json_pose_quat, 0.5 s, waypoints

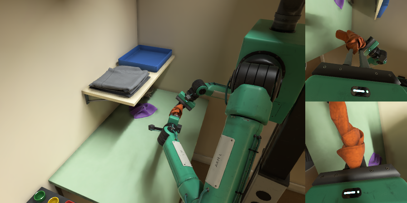R 438 -40 237, 49 37 -79, 83 7 55, 14. L 381 76 286, 26 -93 -27, -5 -30 95, 22. Base. Camera 63 836 953, 43 -71 -56, -85 -53 2
{"right": {"position": [0.438, -0.040, 0.237], "rotation": [0.074, 0.604, 0.728, 0.317], "gripper": 0.014}, "left": {"position": [0.381, 0.076, 0.286], "rotation": [0.590, 0.796, 0.056, 0.122], "gripper": 0.022}, "base": [0.000, 0.000, 0.000]}

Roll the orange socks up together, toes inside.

{"right": {"position": [0.437, -0.040, 0.237], "rotation": [0.074, 0.603, 0.729, 0.315], "gripper": 0.012}, "left": {"position": [0.380, 0.078, 0.286], "rotation": [0.589, 0.797, 0.056, 0.122], "gripper": 0.018}, "base": [0.000, -0.001, 0.000]}
